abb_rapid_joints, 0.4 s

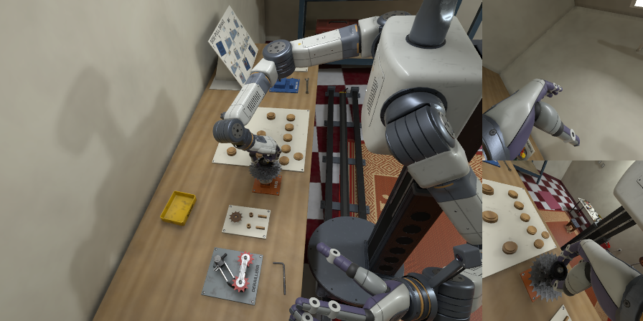R joints 78 -4 -97 69 108 -109 -137, 420 43 128, -4 -1 -100, -84 -54 4, 39, tips 16 19 125, 24 73 126, 7 73 126, -9 40 66, -21 39 59. L joints -44 13 81 135 114 -22 29, 256 539 448, 95 -30 14, -24 -91 -34, 96, tips 15 12 123, 21 -106 124, 4 -106 125, -13 -107 122, -28 -104 102. Torso joints 778. Base. Camera 287 715 890, 21 -64 -74, -97 -21 -9
T_ROB_R: MoveAbsJ [78.2,-3.7,-97.2,68.6,107.6,-108.9,-137.3], vmax, fine, tool0;
T_ROB_R: g_MoveTo 39.2;
T_ROB_R: Set_thumb [15.6,18.8,124.8];
T_ROB_R: Set_index [24.1,73.0,125.9];
T_ROB_R: Set_middle [6.5,73.1,125.9];
T_ROB_R: Set_ring [-9.4,40.4,66.1];
T_ROB_R: Set_little [-21.0,38.7,59.2];
T_ROB_L: MoveAbsJ [-43.8,12.7,81.0,134.7,114.0,-22.3,29.3], vmax, fine, tool0;
T_ROB_L: g_MoveTo 96.0;
T_ROB_L: Set_thumb [15.0,12.0,123.1];
T_ROB_L: Set_index [21.1,-105.6,124.2];
T_ROB_L: Set_middle [4.0,-106.2,125.3];
T_ROB_L: Set_ring [-12.6,-106.9,121.5];
T_ROB_L: Set_little [-28.1,-104.4,102.2];
Set_torso [778.3];
Set_base [0.0,0.0,0.0];

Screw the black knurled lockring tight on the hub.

T_ROB_R: MoveAbsJ [77.1,3.0,-94.5,71.8,113.6,-98.5,-116.0], vmax, fine, tool0;
T_ROB_R: g_MoveTo 23.0;
T_ROB_R: Set_thumb [16.2,32.9,121.5];
T_ROB_R: Set_index [23.0,68.9,124.7];
T_ROB_R: Set_middle [6.5,68.2,123.8];
T_ROB_R: Set_ring [-10.4,40.4,63.1];
T_ROB_R: Set_little [-20.9,39.2,56.8];
T_ROB_L: MoveAbsJ [-44.1,12.7,81.0,135.0,113.8,-22.0,29.7], vmax, fine, tool0;
Set_base [0.0,-0.1,0.0];
